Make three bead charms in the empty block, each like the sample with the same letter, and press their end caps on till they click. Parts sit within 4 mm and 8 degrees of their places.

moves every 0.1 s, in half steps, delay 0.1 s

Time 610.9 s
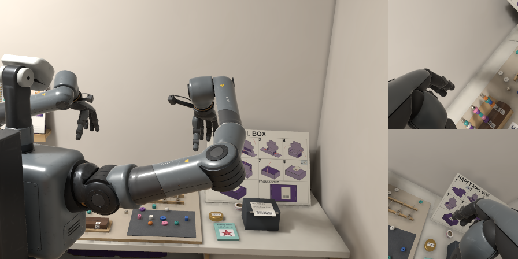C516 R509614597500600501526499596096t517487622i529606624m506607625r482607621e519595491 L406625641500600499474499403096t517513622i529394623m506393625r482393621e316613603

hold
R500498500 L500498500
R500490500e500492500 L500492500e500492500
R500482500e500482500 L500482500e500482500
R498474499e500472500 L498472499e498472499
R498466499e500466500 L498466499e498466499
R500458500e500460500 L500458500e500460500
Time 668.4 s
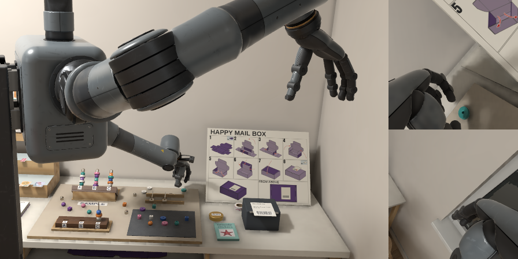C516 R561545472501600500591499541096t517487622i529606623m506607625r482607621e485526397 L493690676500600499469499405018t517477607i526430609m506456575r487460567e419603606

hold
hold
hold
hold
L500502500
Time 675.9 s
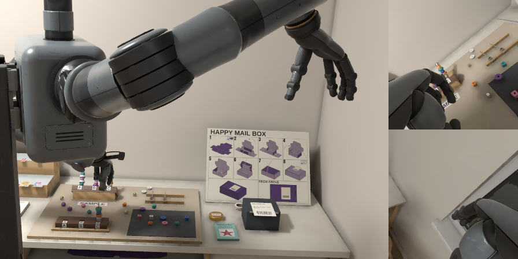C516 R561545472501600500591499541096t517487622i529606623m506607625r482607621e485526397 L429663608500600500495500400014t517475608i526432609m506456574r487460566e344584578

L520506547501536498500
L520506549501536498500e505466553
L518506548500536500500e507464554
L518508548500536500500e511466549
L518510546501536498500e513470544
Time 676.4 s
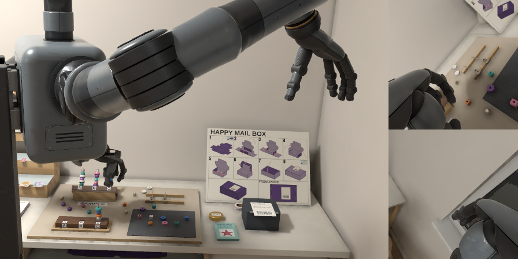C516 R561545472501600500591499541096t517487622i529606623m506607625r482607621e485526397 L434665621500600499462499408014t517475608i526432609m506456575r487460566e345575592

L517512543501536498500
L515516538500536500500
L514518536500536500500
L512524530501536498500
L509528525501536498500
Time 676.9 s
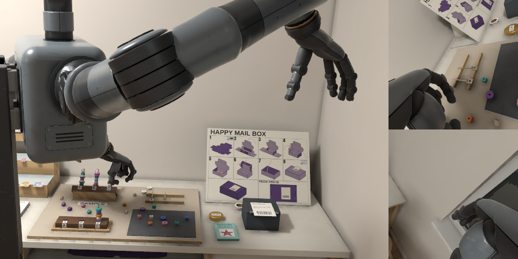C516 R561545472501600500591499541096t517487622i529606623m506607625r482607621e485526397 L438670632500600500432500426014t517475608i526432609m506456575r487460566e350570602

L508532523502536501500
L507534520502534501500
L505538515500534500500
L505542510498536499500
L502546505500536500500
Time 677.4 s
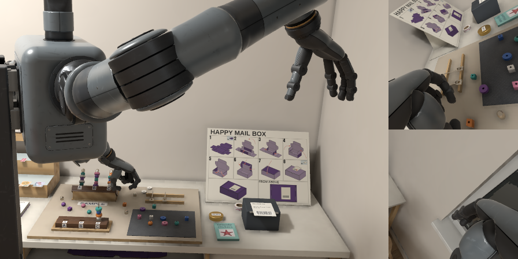C516 R561545472501600500591499541096t517487622i529606623m506607625r482607621e485526397 L440679636499600500413500450014t517475608i526432609m506456575r487460566e355572606

L501548503501534498500
L500540500501528498500
L500528500500520500500
L500514500500510500500
hold
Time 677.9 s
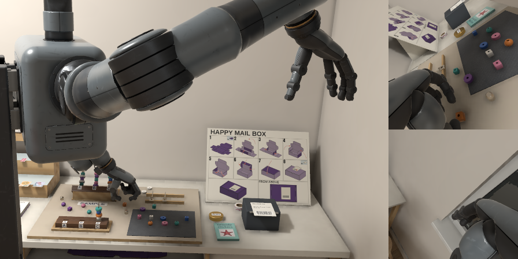C516 R561545472501600500591499541096t517487622i529606623m506607625r482607621e485526397 L440690637500600500403500475014t517475608i526432609m506456575r487460566e361580607

hold
hold
L499512502
L499526504t500498500i500503500
L499528502t500496500i500505500
L500522500t500496500
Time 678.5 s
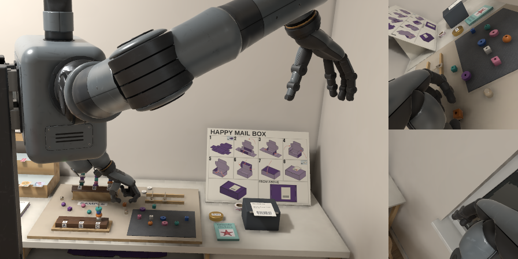C516 R561545472501600500591499541096t517487622i529606623m506607625r482607621e485526397 L440693637500600500403500474012t517474608i526434609m506456575r487460566e362583606

L500512500t500497500i500505500
L500504500t500498500i500505500
Li500505500
Lt500498500i500505500
Lt500497500i500505500
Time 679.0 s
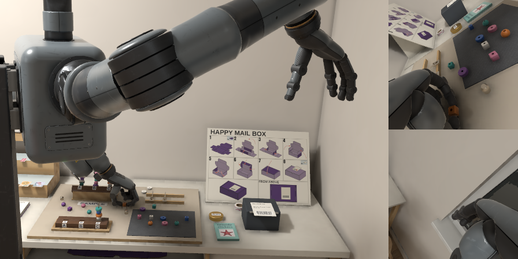C516 R561545472501600500591499541096t517487622i529606623m506607625r482607621e485526397 L440695637500600500403500474004t517470607i525441609m506456575r487460566e362584605

L499502502i500505500
L497500501t500500499i500501499
L497500501t501498499i500502498m500500498r500500498
L498496499t501495497i500504496m500500497r500500497
L494478487t501495498m500500497
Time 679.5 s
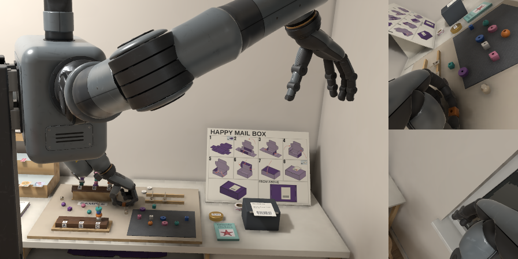C516 R561545472501600500591499541096t517487622i529606623m506607625r482607621e485526397 L440695637500600500403500474003t517469607i525444609m506456574r487460565e362584605

L491462475500498500500t501494498i500506497m500500497r500500497
L489464472500486500500m500500497r500500497
L490474477500472500500m500500497
L490480477498466499500m500500497r500500497
L492480477500466500500e473498470
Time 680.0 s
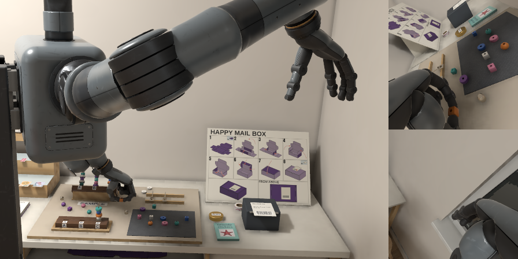C516 R561545472501600500591499541096t517487622i529606623m506607625r482607621e485526397 L438687631500600500408500461002t517468607i525444608m506456569r487460561e354579601

L491480473500466500500m500500497r500499497
L490478470500464500500
L486476469500464500500
L485476466500466500500m500499498r500499499
L486476464500466500500
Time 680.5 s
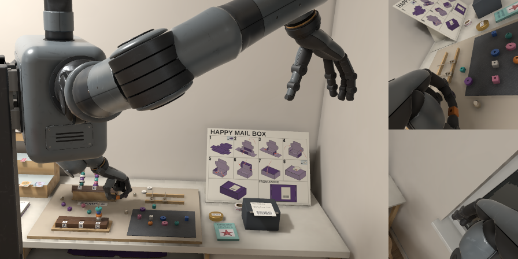C516 R561545472501600500591499541096t517487622i529606623m506607625r482607621e485526397 L435681624500600500426500433001t517468607i525444608m506456565r487459558e346580590

L486476464500466500500e481506456
L485474466500466500500e483506455
L485474466499466502500
L488474465499464502500
L486476464500464500500
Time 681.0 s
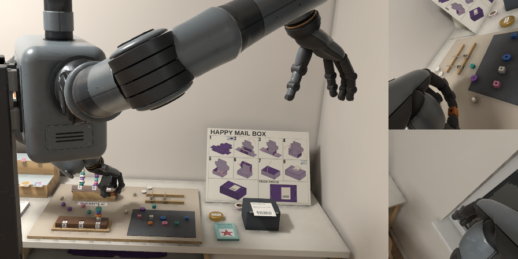C516 R561545472501600500591499541096t517487622i529606623m506607625r482607621e485526397 L431674614500600500452500412002t517468607i525444608m506455564r487458557e342583576

L486476464500466500500
L485476466500466500500
L486476469500466500500e501512453
L488480470500466500500
L489482472500466500500
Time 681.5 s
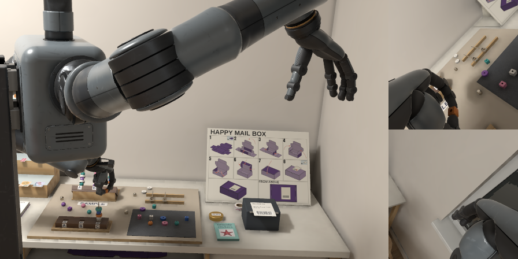C516 R561545472501600500591499541096t517487622i529606623m506607625r482607621e485526397 L427667605500600500483500401002t517468607i525444608m506455564r487458557e341586561

L489484474499464502500
L490488477499464502500
L492492476498466499500
L491496475500466500500e519518462
L489502474500468500500
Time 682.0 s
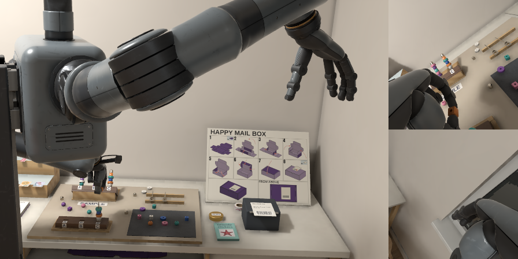C516 R561545472501600500591499541096t517487622i529606623m506607625r482607621e485526397 L424664598500600500516500401002t517468607i525444608m506455564r487458557e346591548

L494510483500474500500
L497514492499480502500
L499510497
hold
hold
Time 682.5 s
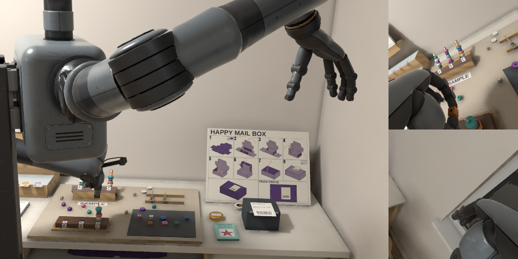C516 R561545472501600500591499541096t517487622i529606623m506607625r482607621e485526397 L423666594500600500534500406002t517468607i525444608m506455564r487458557e349595543

L499500502
hold
hold
L503508499506500496500
L503516497513498494500
L501520496516498493500
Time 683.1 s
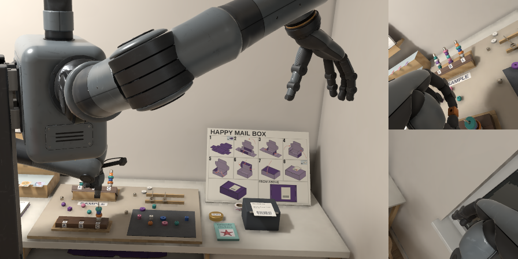C516 R561545472501600500591499541096t517487622i529606623m506607625r482607621e485526397 L423667594501600503534503406002t517468607i525444608m506455564r487458557e349594543

L503518497516500493500
L503516499
L500512500503500499500
L500512500
L500512500
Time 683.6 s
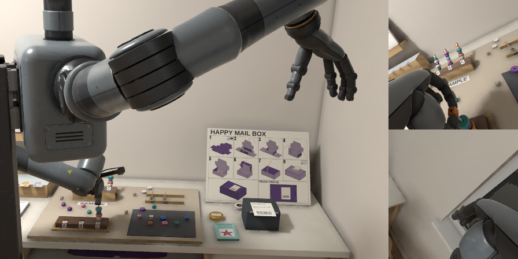C516 R561545472501600500591499541096t517487622i529606623m506607625r482607621e485526397 L424671594505599512535510407002t517468607i525444608m506455564r487458557e350595543

hold
L500502500
hold
hold
L500506500
L500512500t501496499i500504498r500499500
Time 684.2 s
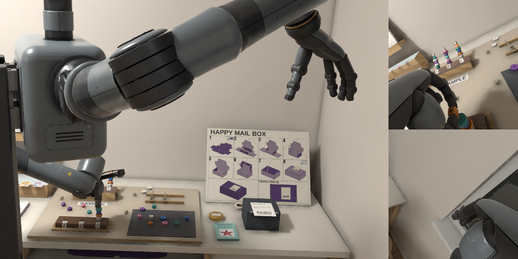C516 R561545472501600500591499541096t517487622i529606623m506607625r482607621e485526397 L424673594505599512535510407002t517468607i525444608m506455564r487458557e350595543

L500518500t500499500i500501500
L500520500t500501500i500499500r500501500
L500512500t500501500i500499500r500501500
Lt500502500i500498500
Lt500503500i500498500
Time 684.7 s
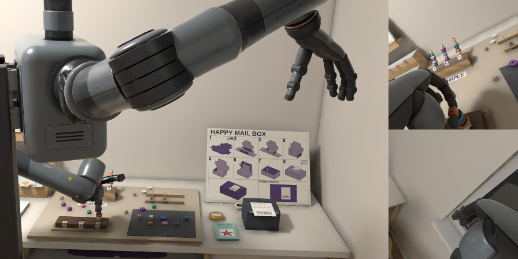C516 R561545472501600500591499541096t517487622i529606623m506607625r482607621e485526397 L424677594505599512535510407004t517470607i525443609m506455564r487458557e351597543

Lt500504500i500497500
Lt500501500i500495500m500501503r500500502
L500496500t501501500i501495500m500500506r500501505
L500476500i501495500m500500506r500502506e491494505
L501456503m500500506r500501506
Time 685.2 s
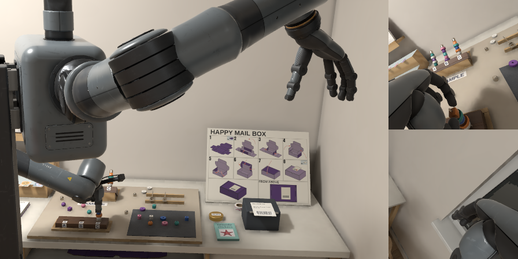C516 R561545472501600500591499541096t517487622i529606623m506607625r482607621e485526397 L424676594505599512535510407010t517473607i525437609m506456568r487459560e350596544

L512448520t500500501m500500505r500500505
L526458538497502501500
L537498553494504504500m500500502
L543540560491504505500r500500501
L543562560492502503500m500500501e552550548
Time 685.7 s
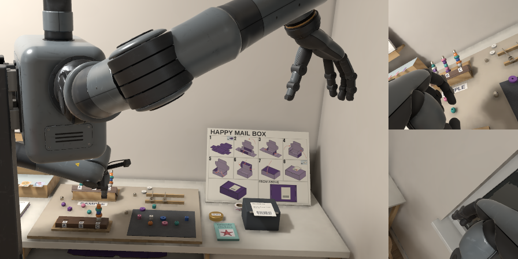C516 R561545472501600500591499541096t517487622i529606623m506607625r482607621e485526397 L430669603503600509533507406011t517473608i526435609m506456574r487460566e356602548

L541566559493502502500
L540564557493504502500
L537560553492504503500
L531548542495502502500
L521534530497500501500
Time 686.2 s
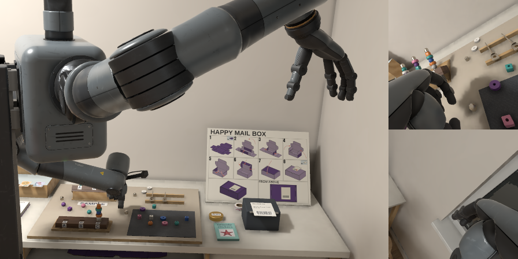C516 R561545472501600500591499541096t517487622i529606623m506607625r482607621e485526397 L441687618500600501530501405011t517473608i526435609m506456575r487460567e370613560

L509516514
L502504505
hold
hold
L499512497
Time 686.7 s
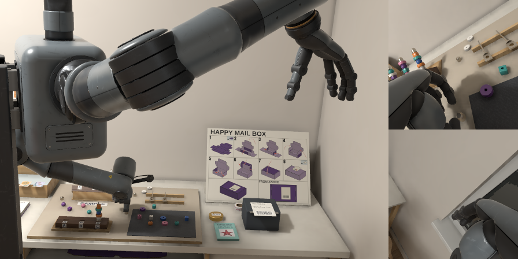C516 R561545472501600500591499541096t517487622i529606623m506607625r482607621e485526397 L442690621500600500530500405011t517473608i526435609m506456575r487460567e373614562

L500524496t500497500i500503500
L501526496t500495500i500505500
L501522498
L498514499i500505500
L500504500i500505500
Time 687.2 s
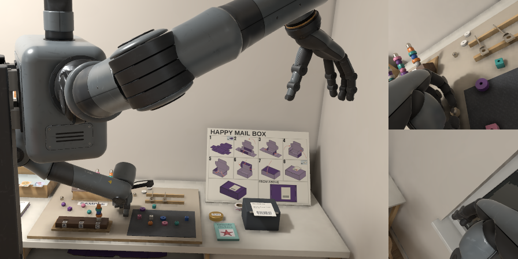C516 R561545472501600500591499541096t517487622i529606623m506607625r482607621e485526397 L443695620500600500530500405005t517469608i525439609m506456575r487460567e374614562

Lt500499500i500505500
Lt500502500i500501500
Lt500500499i500501499m500500499r500500499
L498500499t501497498i500503497m500500497r500500497
L498494499t501495498i500504497
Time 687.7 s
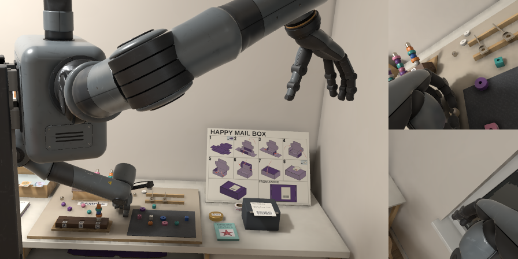C516 R561545472501600500591499541096t517487622i529606623m506607625r482607621e485526397 L443695620500600500530500405003t517469607i525443609m506456574r487460566e374614562

L494474493i500504498m500500497r500500497e483492500
L487450484t501494499i500505499m500500497r500500497
L475436466m500500497r500500497
L461430450m500500497r500500497
L455430439t501494498i500506497m500500497r500500497
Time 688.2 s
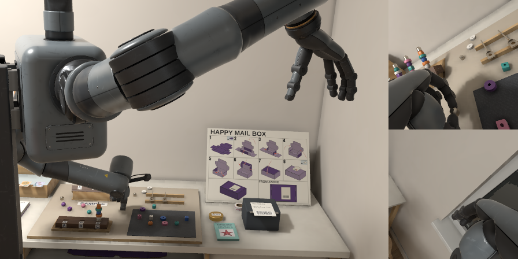C516 R561545472501600500591499541096t517487622i529606623m506607625r482607621e485526397 L440686616500600500530500405001t517467607i525444609m506456570r487460562e368611559

L452434436m500500497e439454459
L448438435m500500497r500499498e438446461
L449444437
L460462448m500500497r500499498
L472482463
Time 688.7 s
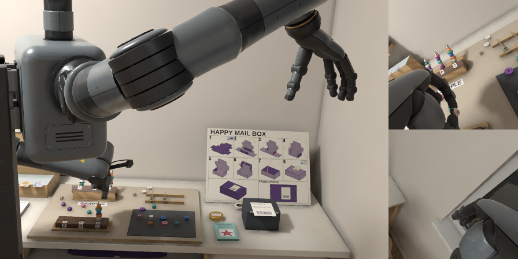C516 R561545472501600500591499541096t517487622i529606623m506607625r482607621e485526397 L426667598500600501530500405001t517467607i525444609m506456565r487459558e350596545

L487494480
Lm500499500r500499499
hold
hold
L500516500
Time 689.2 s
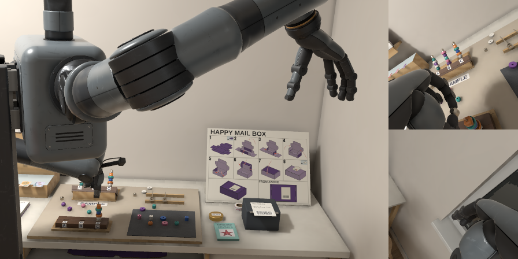C516 R561545472501600500591499541096t517487622i529606623m506607625r482607621e485526397 L423666594500600500530500405001t517467607i525444609m506455563r486458556e349594543

L501530498
L501528498
L501518498
L500514500
L500512500
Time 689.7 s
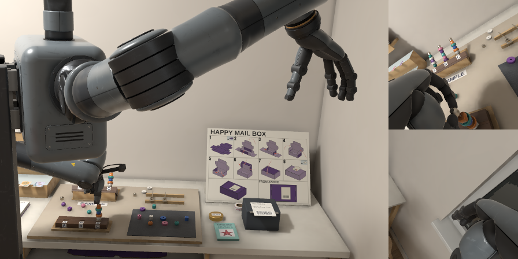C516 R561545472501600500591499541096t517487622i529606623m506607625r482607621e485526397 L423671594500600500530500405001t517467607i525444609m506455564r486457556e350595544

L500508500
hold
hold
hold
Lt501497499i500503499
L499502502t500499500i500501500
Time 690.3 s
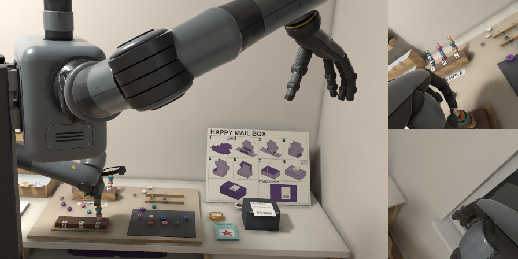C516 R561545472501600500591499541096t517487622i529606623m506607625r482607621e485526397 L423673594500600500530500405001t517467607i525444609m506455564r486457556e350596544

Lt500501500i500499500
Lt500502500i500498500
Lt500502500i500498500
Lt500503500i500497500
Lt500503500i500497500
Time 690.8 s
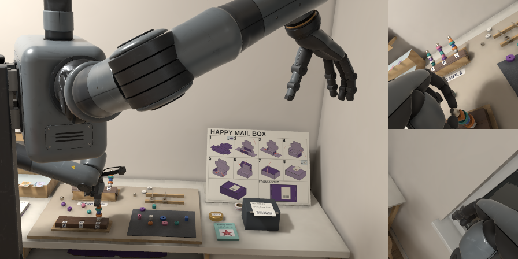C516 R561545472501600500591499541096t517487622i529606623m506607625r482607621e485526397 L423673594500600500530500405005t516469607i525441609m506455564r486457556e350596544

Lt500502500i500496500m500501504r500501503
L501498498t501496500i500504500m500502511r500502511
L500484496e494494504
L500470496m500500507
L499478497t500496500i499506499r500500502
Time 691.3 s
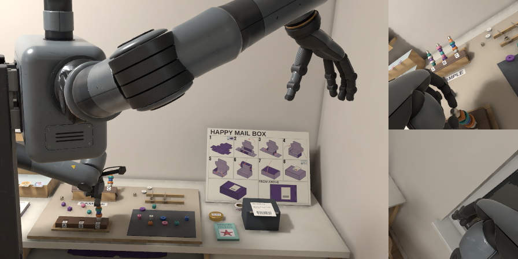C516 R561545472501600500591499541096t517487622i529606623m506607625r482607621e485526397 L423671594500600500530500405002t517468608i525443609m506457574r487460566e349595544

L501492498i499505500
Lt500497500i499505500
Lt500496500
Lt500496500
L499502502t500496500
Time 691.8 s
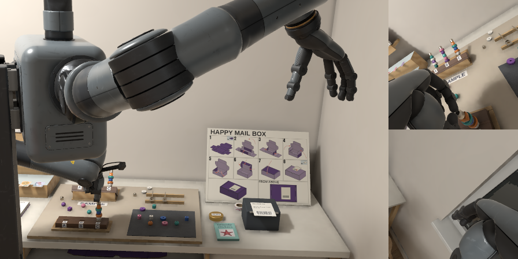C516 R561545472501600500591499541096t517487622i529606623m506607625r482607621e485526397 L423669593500600500530500405000t517463608i524449609m506456575r487460567e349594544

L500510500t500495500
L500520500t501499499i500502499
L500528500t501497498i500504497m500500498r500500498
L498538499t501496497i499507496m500500497r500500497
L498536499t501495499
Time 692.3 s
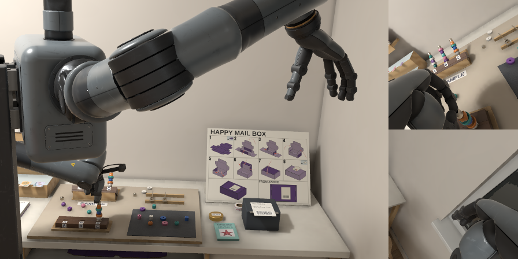C516 R561545471501600500591499541096t517487622i529606623m506607625r482607621e485526397 L424671594501600502530501405000t517461605i524449607m506456574r487460566e350595544

L496530499m500500497r500500497
L496512499m500500497r500500497
L496494499t501495500
L498488499t501499501i500500501m500501500r500500501
L500488500t501506501i501492501m500500503r500500503
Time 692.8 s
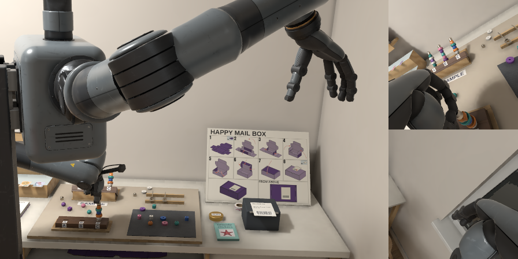C516 R561545472501600500591499541096t517487622i529606623m506607625r482607621e485526397 L423670593500600500530500405000t517460606i524451608m506456570r487460562e349595543

L501490498t500510501i501486501m500500505r500500505
Lt500510501
Lt500506501
hold
hold
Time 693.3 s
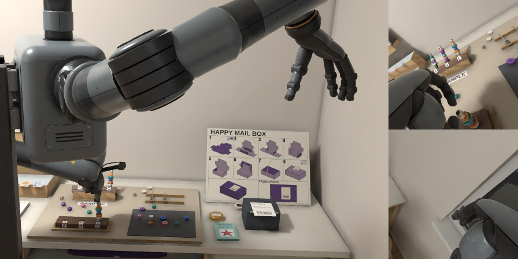C516 R561545472501600500591499541096t517487622i529606623m506607625r482607621e485526397 L423669593500600500530500405007t517471608i525437609m506456574r487460567e349595543

hold
L501502503
L502506505e500504511
L501518503
L501528503
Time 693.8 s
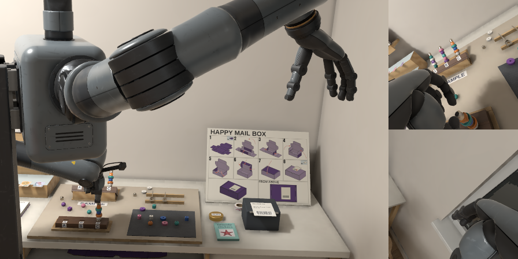C516 R561545472501600500591499541096t517487622i529606623m506607625r482607621e485526397 L424670594500600501530501405008t517471608i525437609m506456575r487460567e350595544

L501520503
L500508500
hold
Lt500496500i500503500
Lt500494500i500505500
